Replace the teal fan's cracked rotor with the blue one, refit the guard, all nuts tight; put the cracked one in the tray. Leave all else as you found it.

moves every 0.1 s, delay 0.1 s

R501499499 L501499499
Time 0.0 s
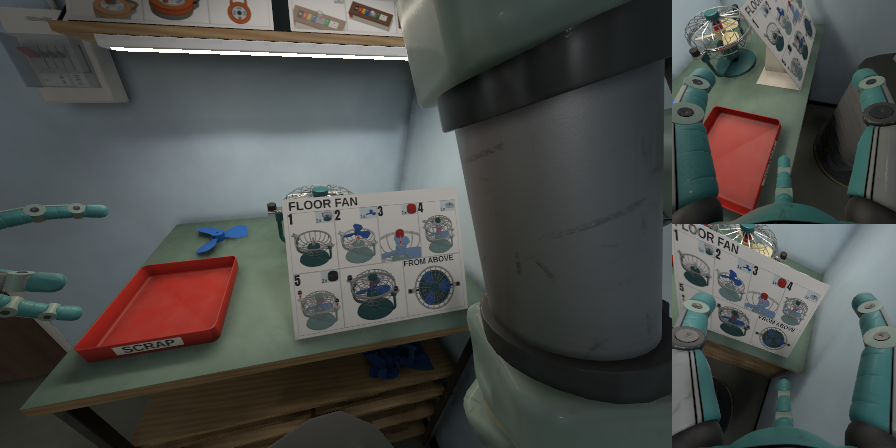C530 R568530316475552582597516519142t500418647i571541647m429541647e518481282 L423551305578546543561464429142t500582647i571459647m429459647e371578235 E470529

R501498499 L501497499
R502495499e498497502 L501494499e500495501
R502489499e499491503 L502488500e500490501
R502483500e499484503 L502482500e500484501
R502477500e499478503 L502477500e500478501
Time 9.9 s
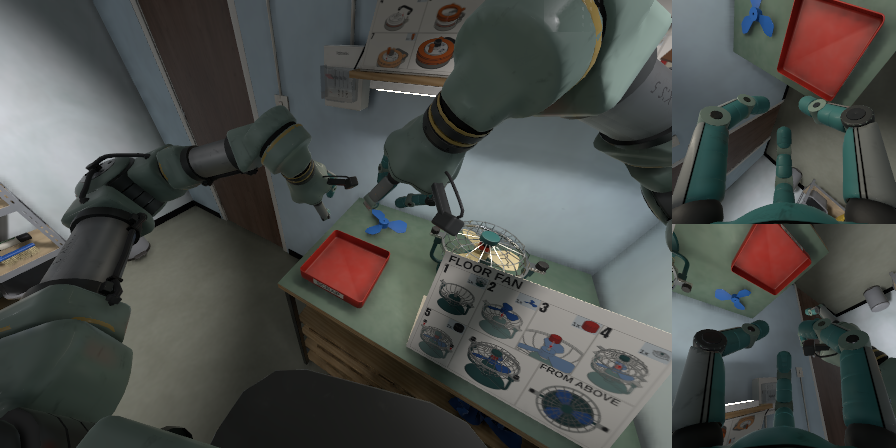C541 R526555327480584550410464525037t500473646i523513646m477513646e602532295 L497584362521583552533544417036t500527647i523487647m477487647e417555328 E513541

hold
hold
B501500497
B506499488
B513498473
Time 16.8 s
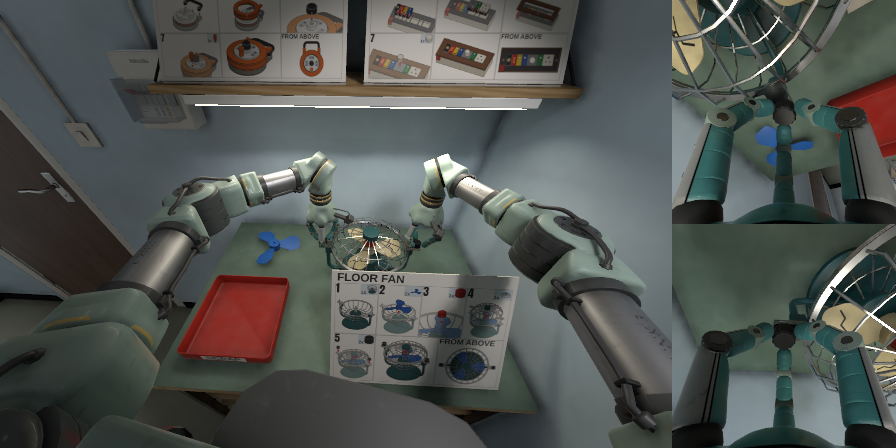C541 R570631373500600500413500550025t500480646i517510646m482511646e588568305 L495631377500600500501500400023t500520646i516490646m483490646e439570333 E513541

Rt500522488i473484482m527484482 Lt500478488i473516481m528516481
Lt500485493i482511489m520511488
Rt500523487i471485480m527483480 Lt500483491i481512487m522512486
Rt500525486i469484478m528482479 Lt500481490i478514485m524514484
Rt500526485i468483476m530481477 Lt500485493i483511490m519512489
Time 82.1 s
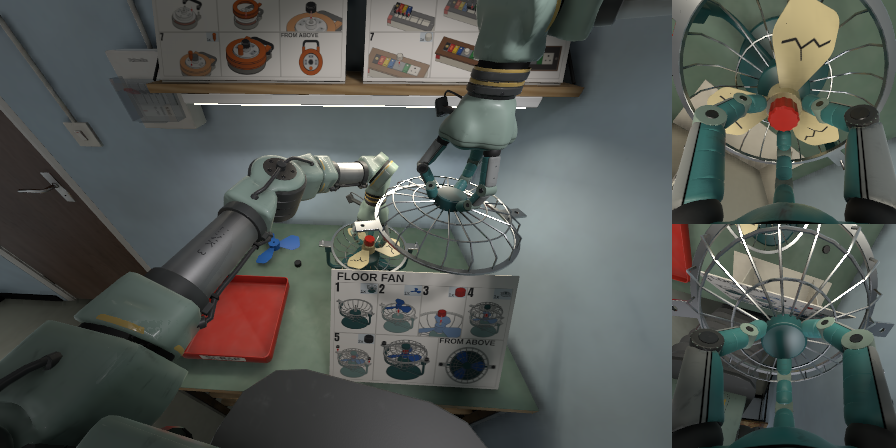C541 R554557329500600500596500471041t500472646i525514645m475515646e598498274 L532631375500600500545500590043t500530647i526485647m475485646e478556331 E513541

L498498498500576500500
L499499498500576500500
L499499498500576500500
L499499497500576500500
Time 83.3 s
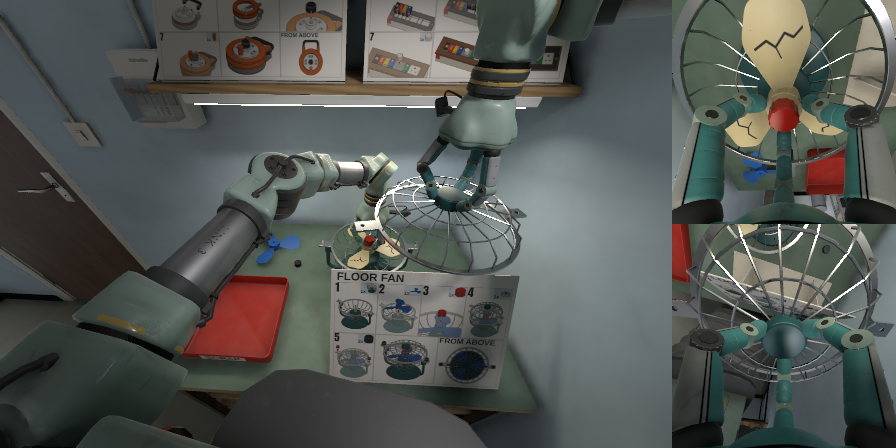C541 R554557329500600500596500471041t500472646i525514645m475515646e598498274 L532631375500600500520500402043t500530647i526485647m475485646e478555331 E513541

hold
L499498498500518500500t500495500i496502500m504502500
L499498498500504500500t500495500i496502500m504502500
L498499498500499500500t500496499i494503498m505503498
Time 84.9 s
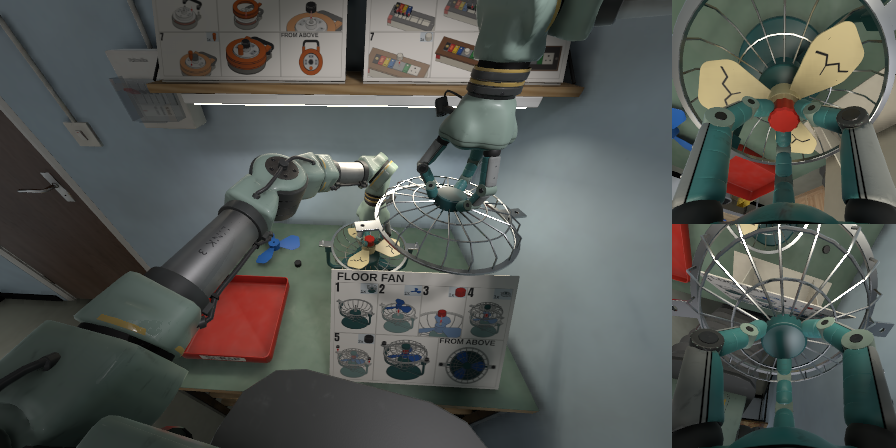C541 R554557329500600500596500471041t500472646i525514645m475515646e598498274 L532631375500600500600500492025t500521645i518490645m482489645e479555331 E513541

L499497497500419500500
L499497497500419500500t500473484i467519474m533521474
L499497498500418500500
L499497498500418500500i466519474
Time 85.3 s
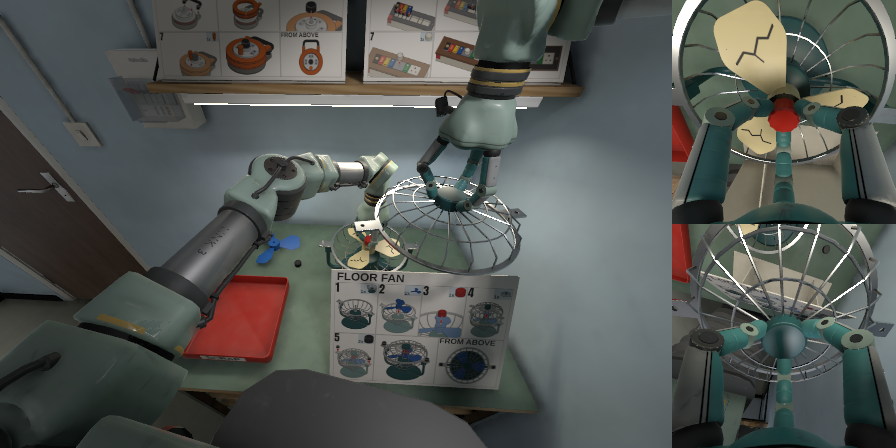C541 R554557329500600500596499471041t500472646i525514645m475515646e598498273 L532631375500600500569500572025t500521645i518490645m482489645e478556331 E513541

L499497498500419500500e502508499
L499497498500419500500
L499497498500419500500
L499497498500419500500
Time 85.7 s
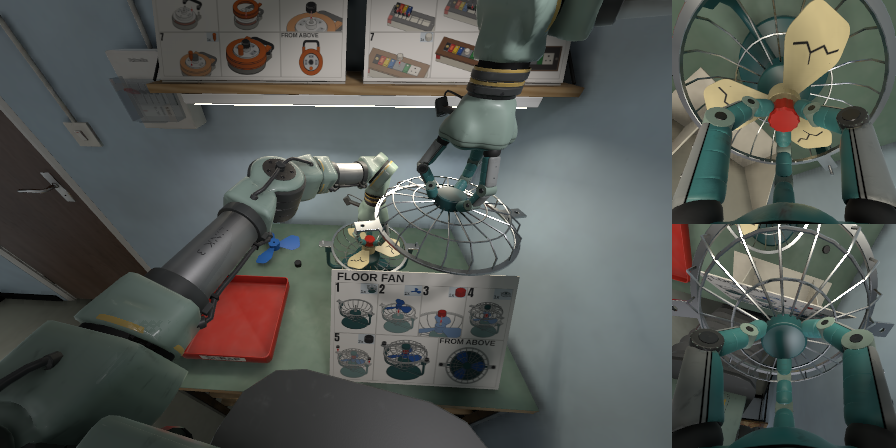C541 R554557329500600500596500471041t500472646i525514645m475515646e598498274 L532631375500600500489500599025t500521645i518490645m482489645e478557331 E513541

L499497498500419500500
L499497498500419500500
L499497498500418500500
L499497498500418500500
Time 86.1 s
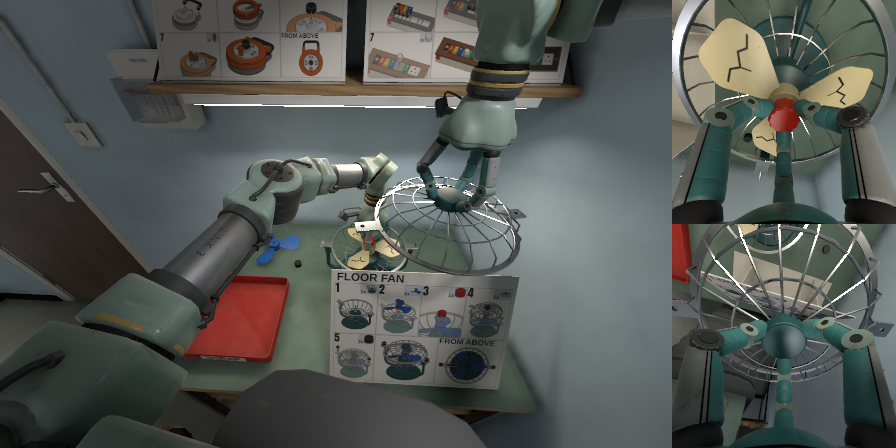C541 R554558329500600500596499471041t500472646i525514645m475515646e598498274 L532631375500600500416500554025t500521645i518490645m482489645e477558331 E513541

L499497498500419500500
L499497498500419500500
L499497498500419500500
Rt500527487m534478476 L499497498500432500500
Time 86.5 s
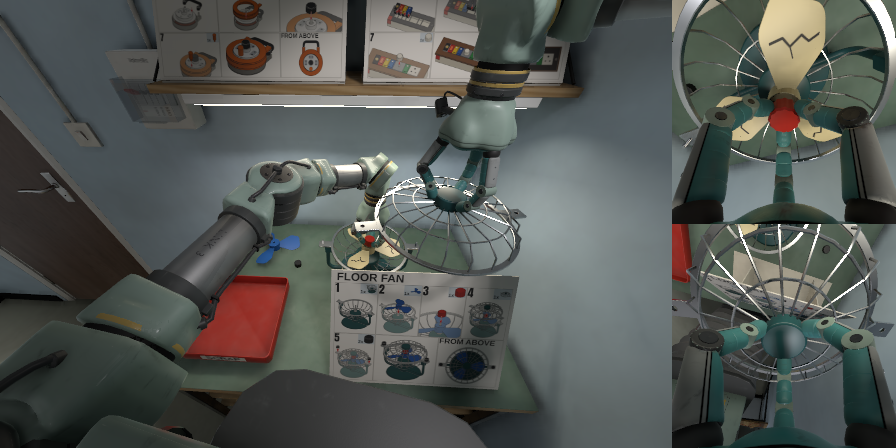C541 R554558329500600500596500471041t500472646i525514645m475515646e598498274 L532631375500600500405500469025t500521645i518490645m482489645e477559331 E513541

L499497498500455500500
Lt500485494i481511490m518511490
Lt500499500i499500500m501500500
L499496498t500501500i501499500m499499500
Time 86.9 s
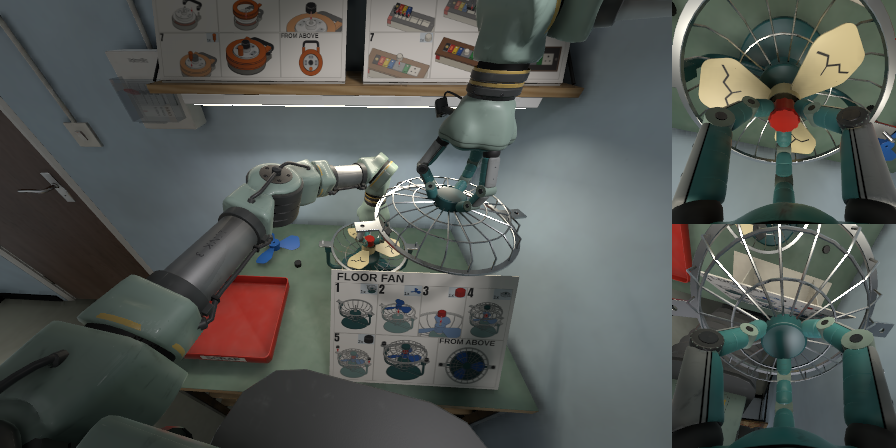C541 R554558329500600500596500471041t500472646i525514645m475514646e598498274 L532631375500600500430500428026t500521646i518490645m482489645e477560331 E513541

Lt500502500i502498500m498499500
Lt500503499i502498499m497499499
Lt500504500i504497500m496498500
Lt500505500i505497501m495498501
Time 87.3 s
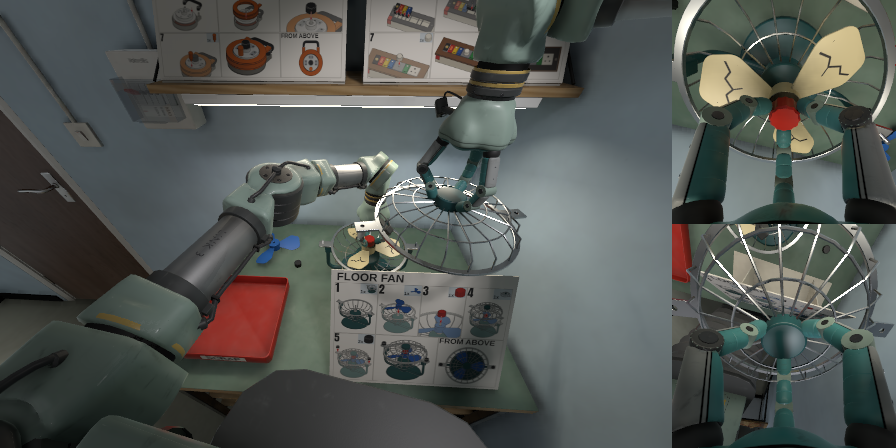C541 R554558329500600500596500471041t500472646i525514645m475514646e598498274 L532630376500600500431500427033t500525646i521488645m479488645e477559331 E513541

Lm496498501
hold
hold
L498499497
L496499497
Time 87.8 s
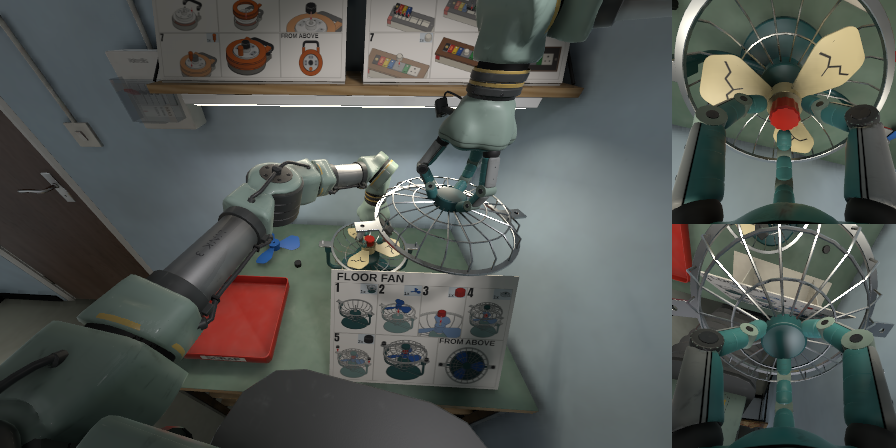C541 R554558329500600500596500471041t500472646i525514645m475514646e598498274 L532630375500600500431500427042t500529646i525486647m475486646e477559331 E513541

hold
hold
hold
hold
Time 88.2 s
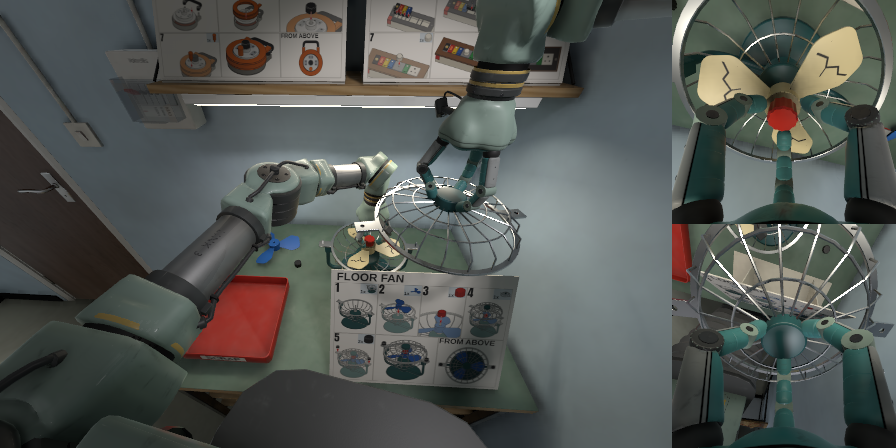C541 R554558329500600500596500471041t500472646i525514645m475514646e598498274 L531630375500600500431500427042t500529646i525485647m475486646e476559332 E513541

L499499498500523500500
L500499498500546500500
L500499498501565500500
L500499498501572500500
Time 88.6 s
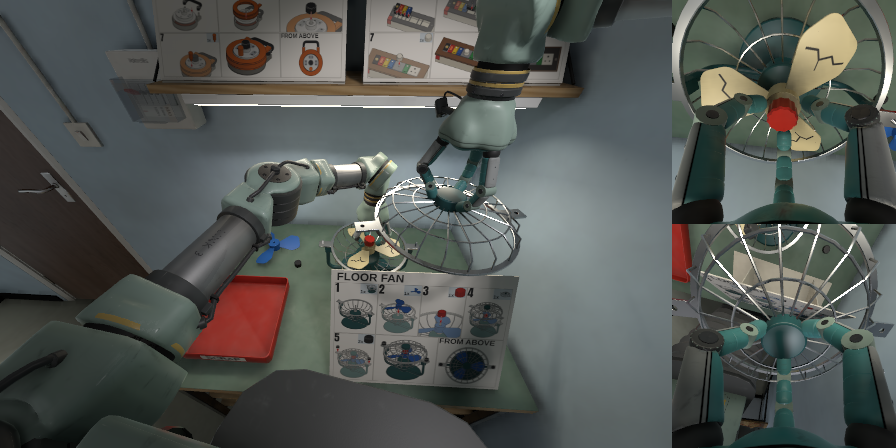C541 R554558329500600500596500471041t500472646i525514645m475514646e598498274 L532630375500600500410500457042t500529646i525485647m475486646e477559331 E513541

L499499498501575500500
L498499498500575500500
L498498498500576500500
L499498498500576500500
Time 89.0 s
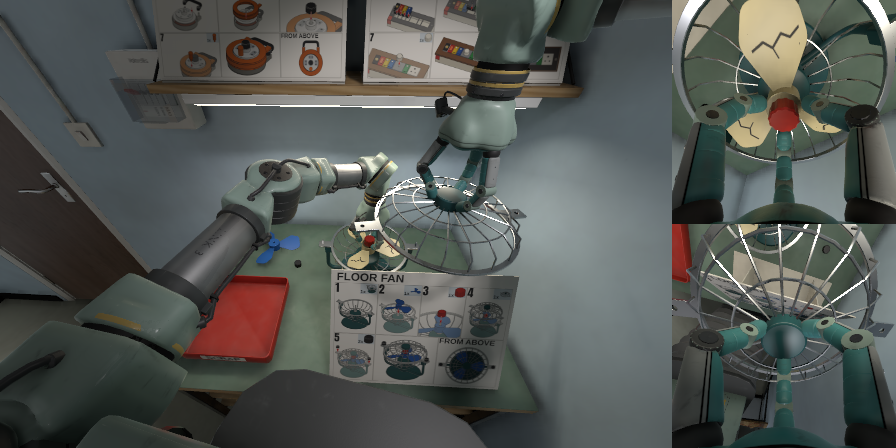C541 R554558329500600500596500471041t500472646i525514645m475514646e598498274 L532630375500600500407500536042t500529646i525485647m475486646e477558331 E513541

L499498498500576500500
L499499498500576500500
L499499498500576500500
L498499498500576500500
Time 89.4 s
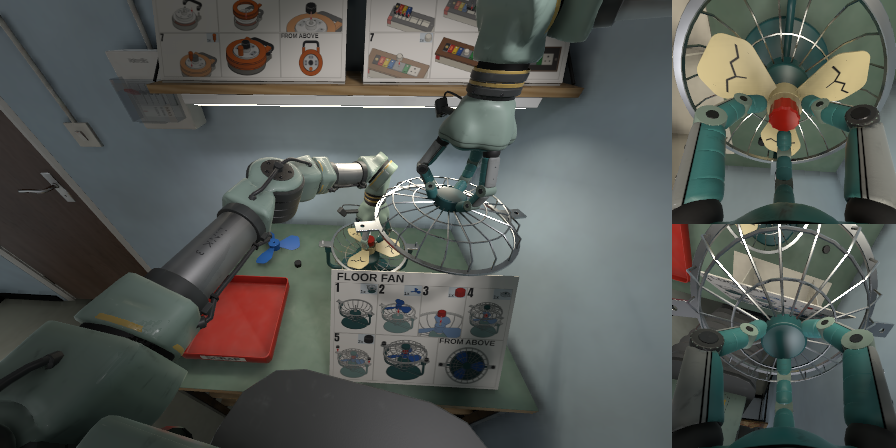C541 R554558329500600500596500471041t500472646i525514645m475514646e598498274 L532631375500600500464500593042t500529646i525485647m475486646e477557331 E513541

L498498498501576500500
L498498498501576500500
L498498498500576500500
L498498498500576500500
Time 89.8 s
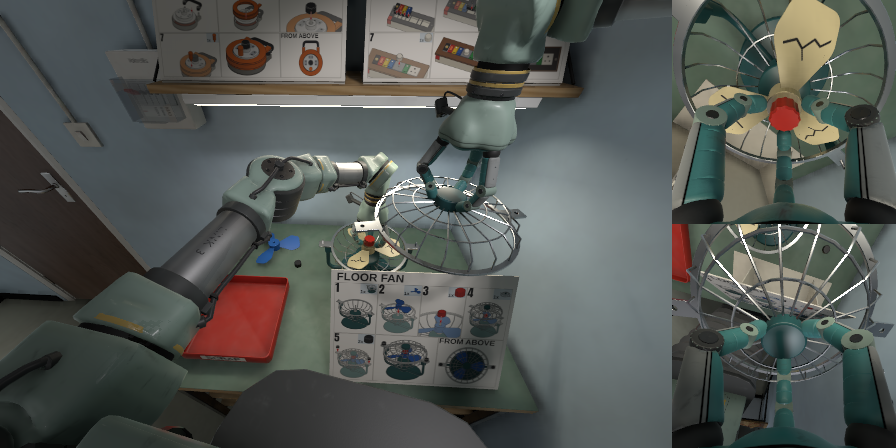C541 R554558329500600500596500471041t500472646i525514645m475514646e598498274 L532630375500600500544500590042t500529646i525485647m475486646e477556331 E513541

L499499498500576500500
L499499498500576500500
L499499498500576500500
L498498498500576500500
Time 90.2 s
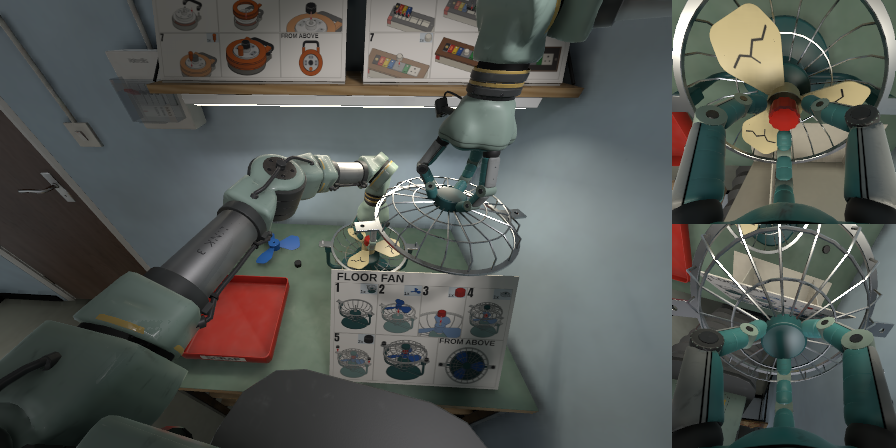C541 R554558329500600500596500471041t500472646i525514645m475514646e598498274 L532631375500600500596500528042t500529646i525485647m475486646e478556331 E513541

L498498498500576500500
L498498498500576499500
L499499498500576499500
L499499498500576500500
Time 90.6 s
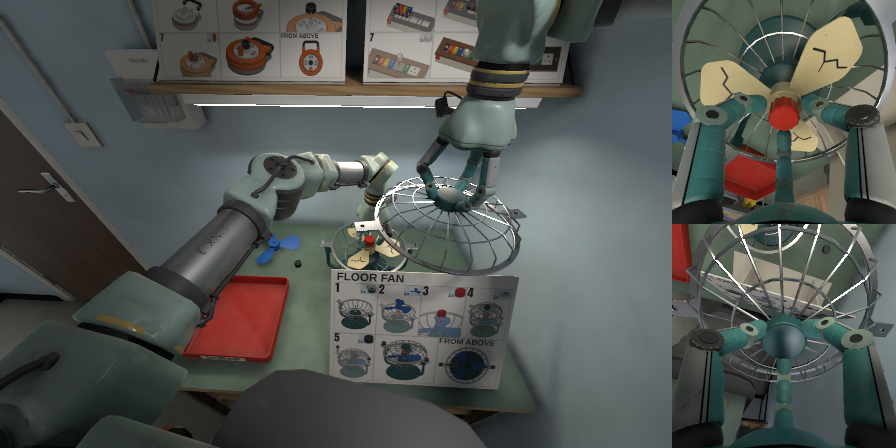C541 R554558329500600500596500471041t500472646i525514645m475514646e598498274 L532630375500600500586500448042t500529646i525485647m475486646e478555331 E513541

L499499498501576500500
L499498498501576500500
L498498498500576500500
L498498498500572500500t500497500i496502500m503502500
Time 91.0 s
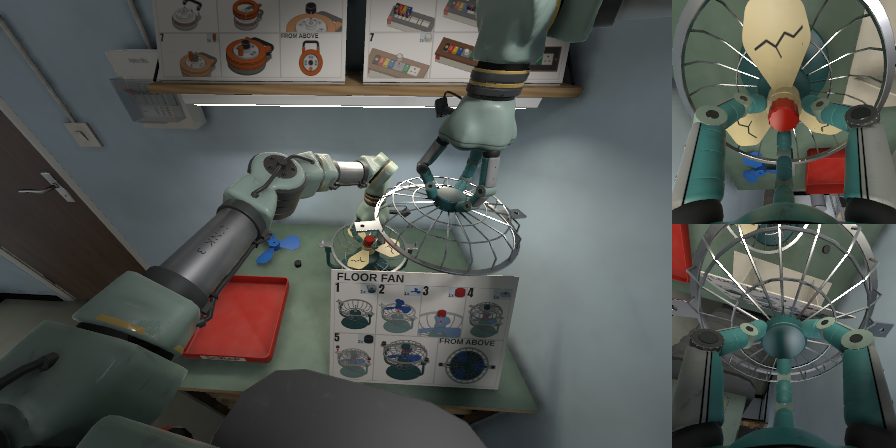C541 R554558329500600500596500471041t500472646i525514645m475514646e598498274 L532631375500600500520500402042t500529646i525485647m475486646e478555331 E513541

L498498498500552500500m504502500
Lt500496500i496502500
L498499498500510500500t500497501i496503500m504502500
L498499498500501500500t500497501m504502500
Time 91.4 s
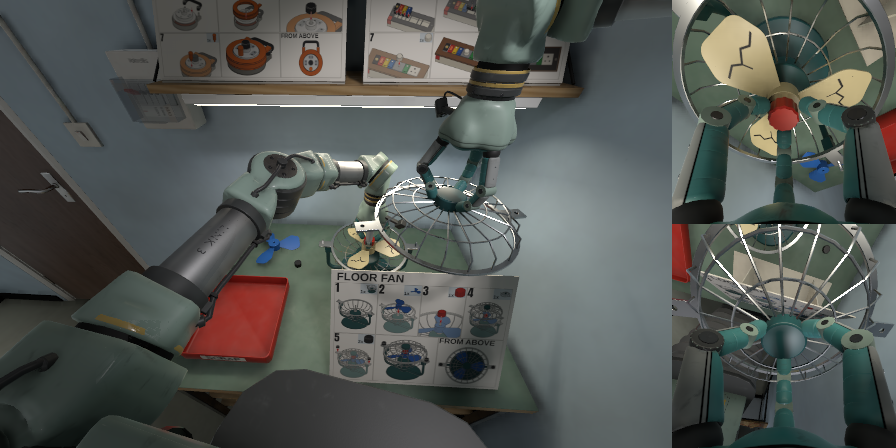C541 R554558329500600500596500471041t500472646i525514645m475514646e598498274 L532630375500600500476500403034t500525646i521488647m478488646e478554331 E513541

L499499498500497500500t500496500
L499499498500492500500t500492497i489506495m510506496
L499499498500473500500t500484492i477513487m521512488
L498498498500450500500t500487493i481511489m518510490
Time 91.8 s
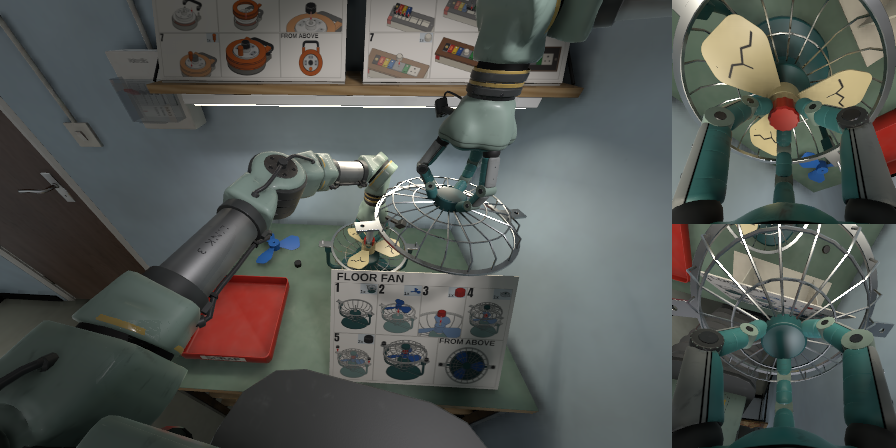C541 R554558329500600500596500471041t500472646i525514645m475514646e598498274 L532631375500600500485500401027t500522646i519490646m482489646e478555331 E513541

L498498497500432500500t500488494i482510490m516510491
L498497497500424500500t500487494i480510489m518511490
L498497497500421500500t500482492i475513485m523513486
L498497497500419500500t500478488i471515480m527516481
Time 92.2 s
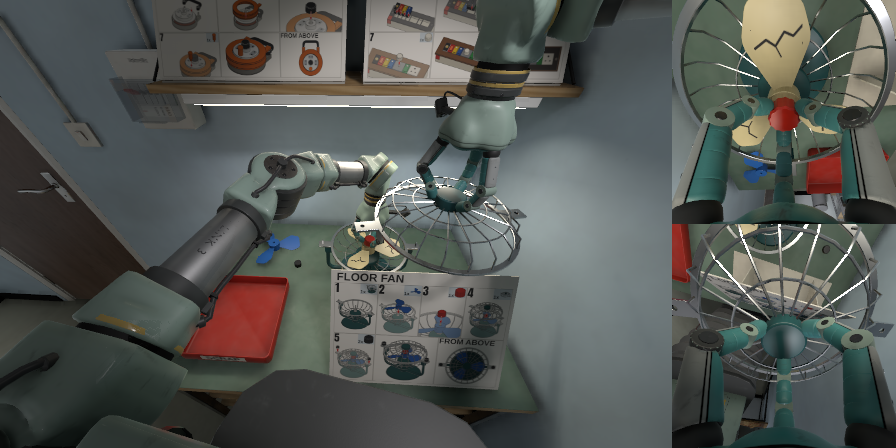C541 R554558329500600500596500471041t500472646i525514645m475514646e598498273 L532631375500600500557500418026t500522645i519490646m482490646e478555331 E513541

L498497498500419500500t500476487i468517477m530517478
L499497498500419500500t500476486i467517476m530518477
L499497498500419500500
L498497498500419500500
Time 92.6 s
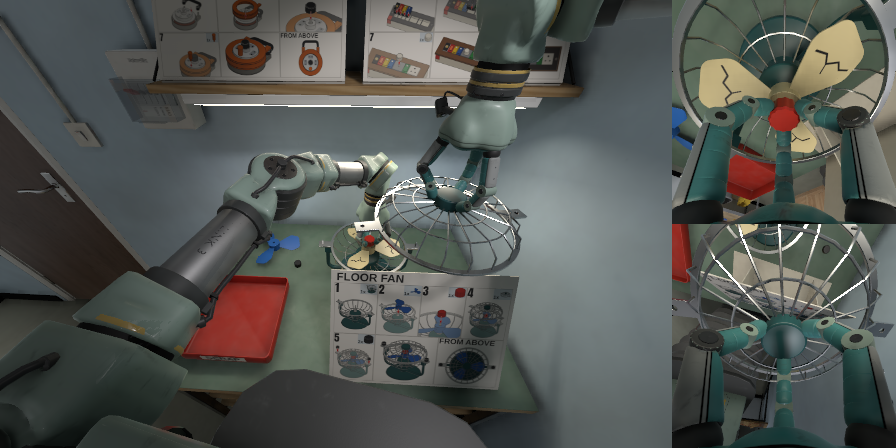C541 R554558329500600500596500471041t500472646i525514645m475514646e598498273 L532631375500600500600500492025t500521645i518490646m482490645e478555331 E513541

L498497498500419500500t500475486i466518475m532519476
L498497498500419500500t500474485i466519474m532519475
L498497498501418500500i465519473m533519474
L498497498501418500500i466519474
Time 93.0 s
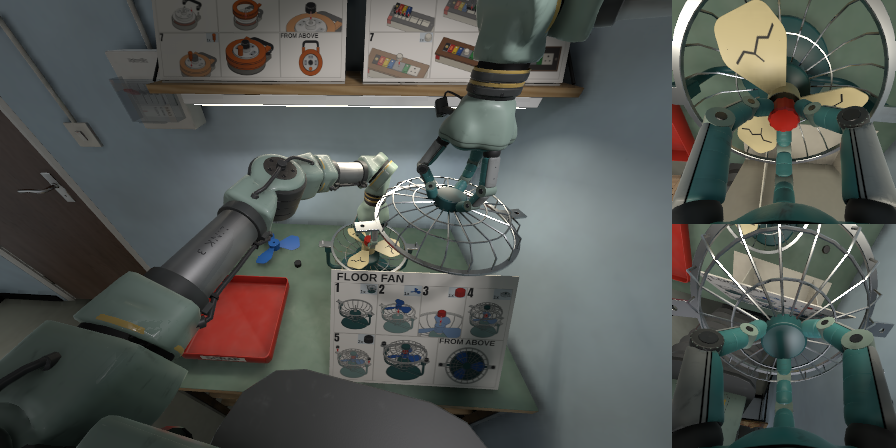C541 R554558329500600500596500471041t500472646i525514645m475514646e598498273 L532631375500600500570500572025t500521645i518490645m482490645e478556331 E513541

L498497498500419500500
L498497498500419500500
L498497498500419500500
L498497498500419500500
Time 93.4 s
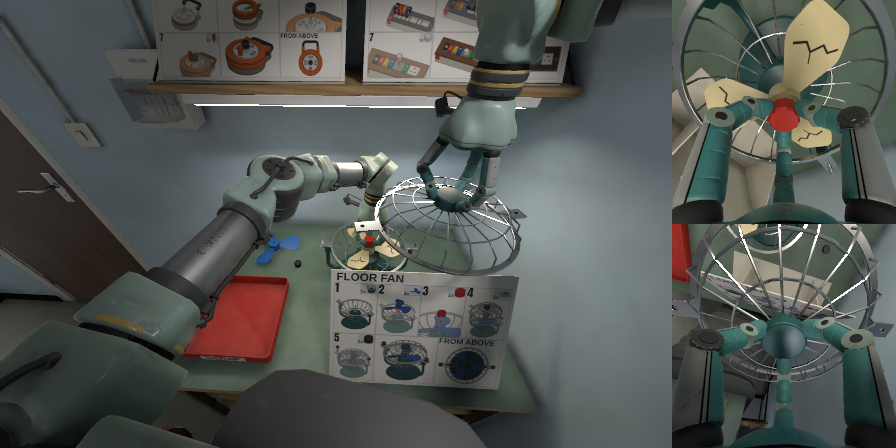C541 R554558329500600500596500471041t500472646i525514645m475514646e598498273 L532631375500600500489500599025t500521645i518490645m482490645e477556331 E513541

L498497498500419500500t500475485m532519475
L498497498500419500500e502509499
L498497498500419500500
L498497498500418500500t500474485i465519473m533520474
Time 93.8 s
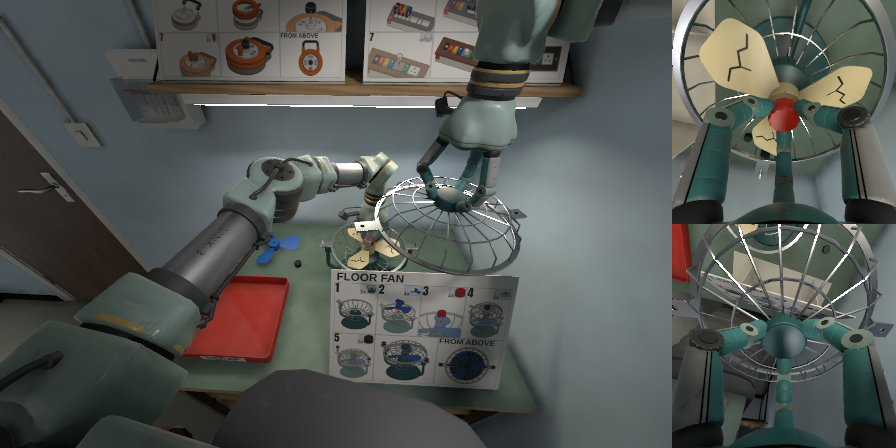C541 R554557329500600500596500471041t500472646i525514645m475514646e598498273 L532630375500600500416500555025t500521645i518490645m482490645e477557331 E513541

L498497498500418500500
L498497497500419500500
L498497497500419500500
L498497497500423500500
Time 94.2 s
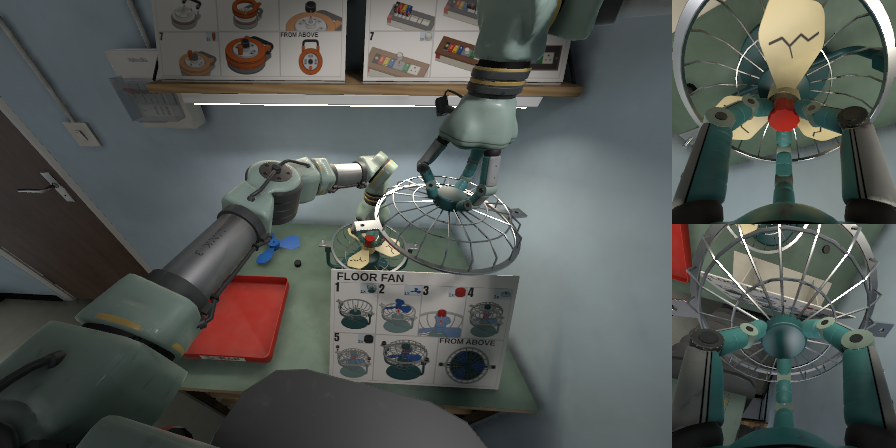C541 R554557329500600500596500471041t500472646i525514645m475514646e598498273 L532630375500600500405500470025t500521645i518490645m482490645e476559331 E513541

L498497498500443500500
L498497498500467500500t500480490i472515482m526516482
Lt500493497i490506495m510506495
L498496497t500501500i501500500m499500500
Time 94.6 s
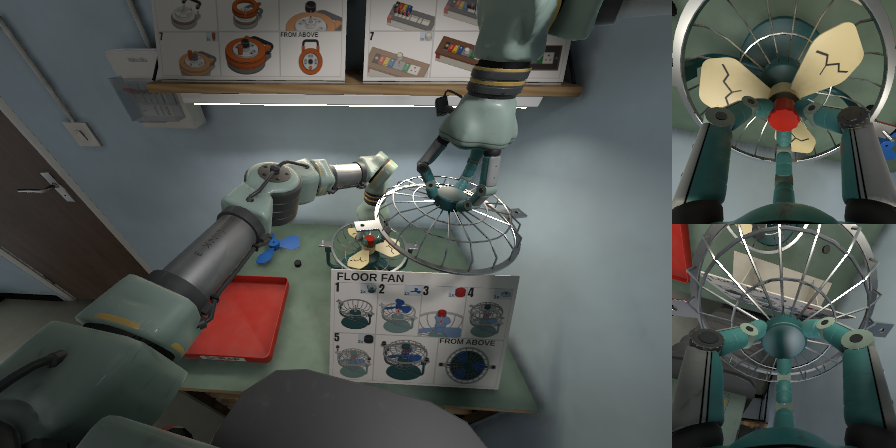C541 R554557329500600500596500471041t500472646i525514645m475514646e598498273 L532630375500600500430500428026t500521645i519490646m482490645e476559331 E513541

Lt500502500i501499500m498499500
Lt500503500i502498500m498499500
Lt500504500i502498500m497499500
Lt500505500i505497500m495497500
